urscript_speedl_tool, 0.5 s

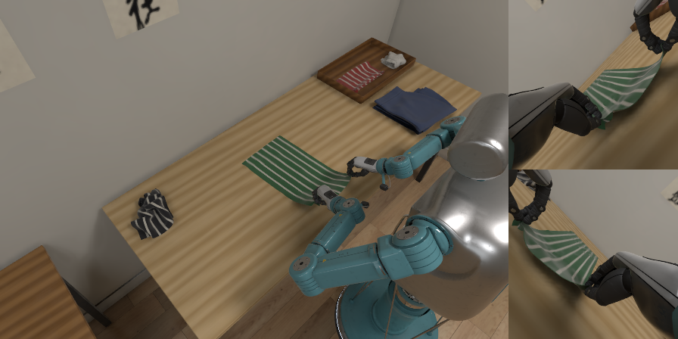R 386 1150 898, -24 95 20, -74 -31 59, 0, tips 15 44 122, 21 55 125, 5 53 123. L 238 1152 766, -16 95 26, 50 30 -81, 0, tips 14 -45 122, 22 -56 125, 4 -52 123. Base. Camera 1223, -1 78 63, 100 2 0

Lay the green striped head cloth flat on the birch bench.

speedl(in_tool([0.013, -0.082, 0.032, 0.14, 0.01, 0.00]), a=5) # right
rq_move(255) # right
set_thumb([0.000, 0.000, 0.000]) # right
set_index([0.000, 0.000, 0.000]) # right
set_middle([0.000, 0.000, 0.000]) # right
speedl(in_tool([0.012, 0.084, 0.032, -0.14, 0.00, 0.00]), a=5) # left
rq_move(255) # left
set_thumb([0.000, 0.000, 0.000]) # left
set_index([0.000, 0.000, 0.000]) # left
set_middle([0.000, 0.000, 0.000]) # left
set_base([0.000, 0.000, 0.000])
